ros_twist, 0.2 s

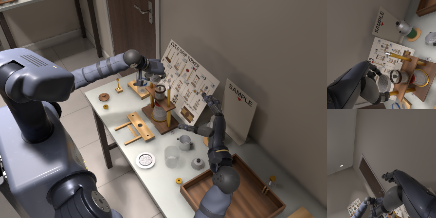R 470 -98 570, -24 97 -5, 87 24 43, 96, tips 15 -12 123, 21 106 124, 4 106 125, -13 107 122, -28 104 102. L 603 379 285, 15 40 -90, -93 36 0, 31, tips 15 -14 124, 14 -77 125, 7 -45 62, -10 -42 56, -22 -42 50. Base. Camera 70 -591 1251, 35 59 -73, 86 -51 0

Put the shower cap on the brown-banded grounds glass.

right_twist: {linear: {x: 0.000, y: 0.000, z: 0.000}, angular: {x: 0.00, y: 0.00, z: 0.00}}
right_gripper: {position: 0.096}
right_thumb: {thumb_x: 0.000, thumb_y: 0.000, thumb_z: 0.000}
right_index: {index_x: 0.000, index_y: 0.000, index_z: 0.000}
right_middle: {middle_x: 0.000, middle_y: 0.000, middle_z: 0.000}
right_ring: {ring_x: 0.000, ring_y: 0.000, ring_z: 0.000}
right_little: {little_x: 0.000, little_y: 0.000, little_z: 0.000}
left_twist: {linear: {x: 0.059, y: -0.055, z: -0.058}, angular: {x: 0.00, y: -0.01, z: -0.06}}
left_gripper: {position: 0.016}
left_thumb: {thumb_x: 0.000, thumb_y: 0.000, thumb_z: 0.000}
left_index: {index_x: 0.000, index_y: 0.000, index_z: 0.000}
left_middle: {middle_x: 0.000, middle_y: 0.000, middle_z: 0.000}
left_ring: {ring_x: 0.000, ring_y: 0.000, ring_z: 0.000}
left_little: {little_x: 0.000, little_y: 0.000, little_z: 0.000}
cmd_vel: {linear: {x: 0.000, y: 0.000}, angular: {z: 0.00}}
